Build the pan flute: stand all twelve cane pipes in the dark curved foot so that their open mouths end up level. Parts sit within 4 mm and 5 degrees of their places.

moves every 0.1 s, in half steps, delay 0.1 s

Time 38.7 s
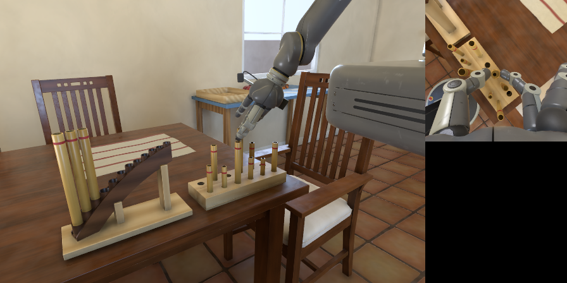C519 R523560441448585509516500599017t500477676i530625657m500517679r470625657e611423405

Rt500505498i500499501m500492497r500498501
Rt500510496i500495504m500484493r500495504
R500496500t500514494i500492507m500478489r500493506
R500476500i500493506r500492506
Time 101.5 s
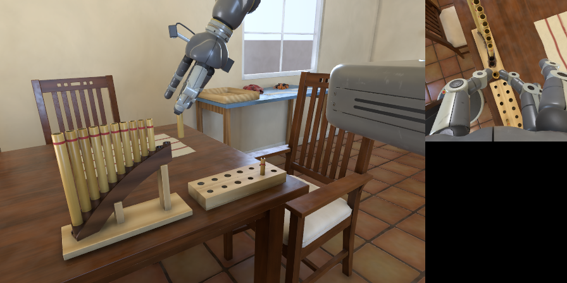C519 R480530405449586492484499599009t500482675i530596675m500514677r470598675e593411398

R455494480
R468504485499498502500
R482510491
R491512495
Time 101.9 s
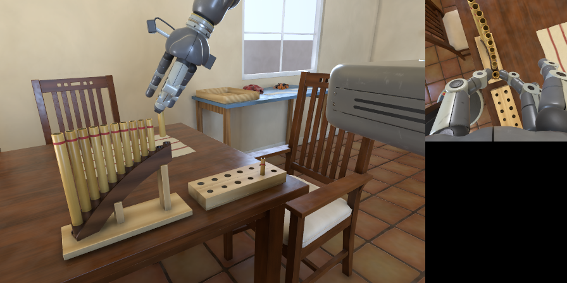C519 R470529400449585491482500598009t500482675i530595676m500514677r470595676e584410398

R496506499
hold
R500500500
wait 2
R497502500
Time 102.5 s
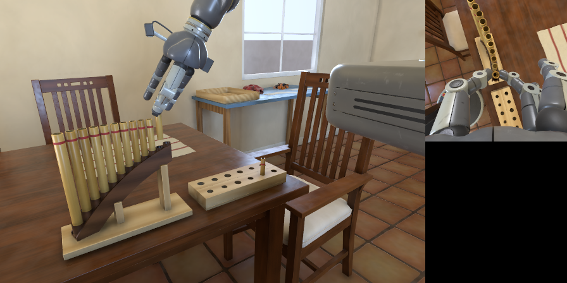C519 R469530400448585491482499598009t500482675i530595676m500514677r470595676e583411398

R494506501
R494510501
R499512502
R502520501
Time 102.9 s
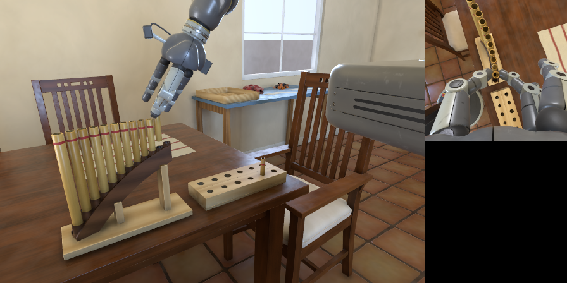C519 R468532400449585491482499598009t500482675i530595676m500514677r470595676e581411399

R503528500
R500532500
R500530500
R502520501
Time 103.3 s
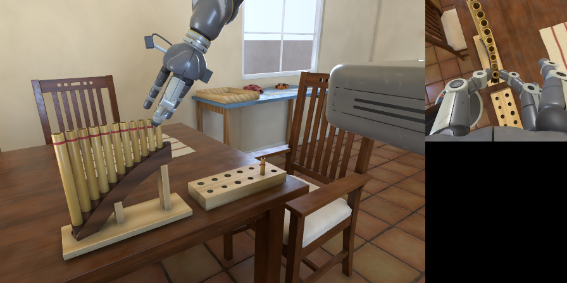C519 R468537401448585491482500598009t500482675i530595676m500514677r470595676e578413400

R502510501
hold
hold
hold
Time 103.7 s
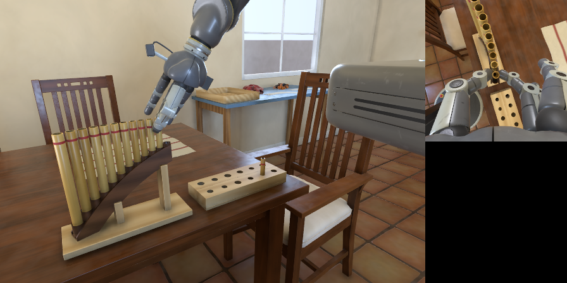C519 R469540401448585491482499598009t500482675i530595676m500514677r470595676e577414401

R501500498500502500500t500507498m500490496
R501500498500504500500t500501500m500499500
R500498500500504500500t500498500m500501500
R500494500500504500500t500497500m500502500
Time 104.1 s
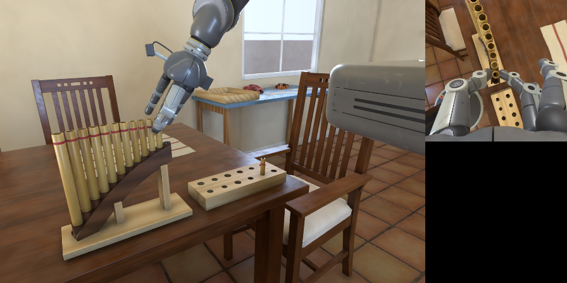C519 R468540401448585492484499599012t500480676i530595676m500516678r470595676e576413400

R501480498500504500500t500496499m500503499e507490491
R506468499t500492500i500509496m500510500r500509496
R522474504500506500500t500492500i500518490m500510500r500517491
R543490510500510500500i500522486r500517490
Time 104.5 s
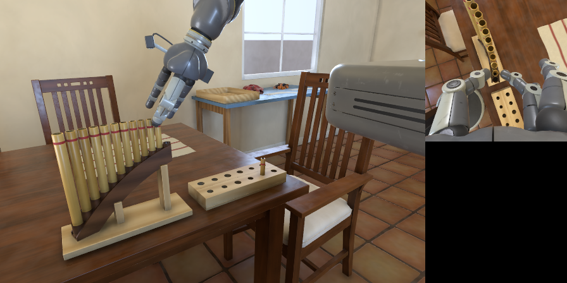C519 R471535401448585494488499599026t500474675i530603673m500523678r470603673e579410397

R564510519500512500500i500516489m500504500r500516489
R585526528498514499500i500513490r500514489
R590538535498514499500i500508493r500511491
R587544538500514500500i500506495
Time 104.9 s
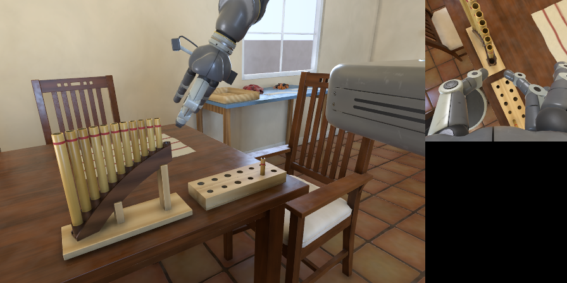C519 R485539406448585499497500600033t500471675i530620661m500527678r470619661e586407395

R585546541500514500500r500504497
R584546545498516499500
R584546545498516499500
R582546544501514498500
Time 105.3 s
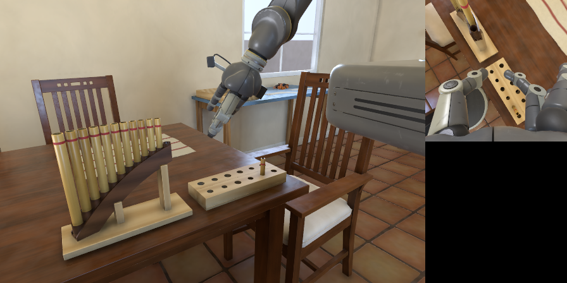C519 R507550417448585505510500600033t500471675i530625657m500527678r470625657e599411398

R584546545501514498500
R584544545500514500500
R582544544500514500500
R582542541501514498500
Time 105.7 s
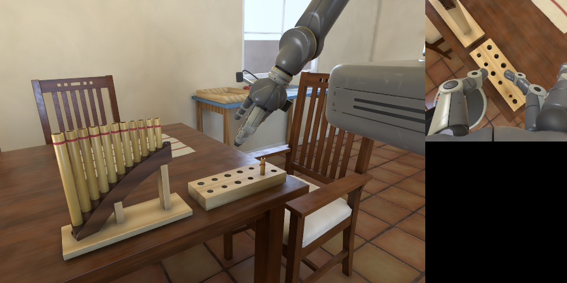C519 R525561427449585510520500598033t500471675i530625657m500527678r470625657e610418402

R570540534501510498500
R557536527500508500500
R542532520498506499500
R526526513
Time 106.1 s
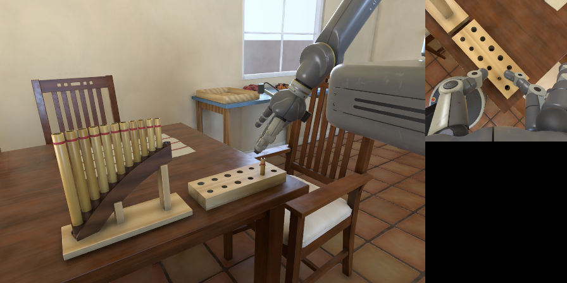C519 R538568433449585513526500597033t500471675i530625657m500527678r470625657e619424403

R512520507
R508514503
R503506502
R500502500
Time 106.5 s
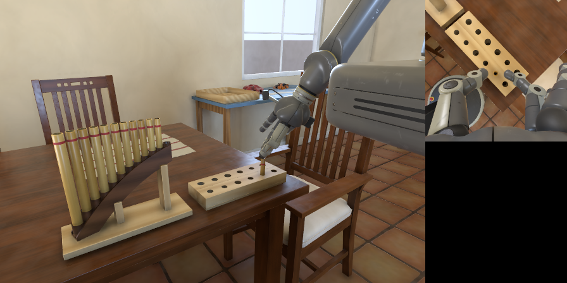C519 R541572435450586513526501596033t500471675i530625657m500527678r470625657e622428405

hold
hold
R498512499t500503500m500496500
R497528498t500504500
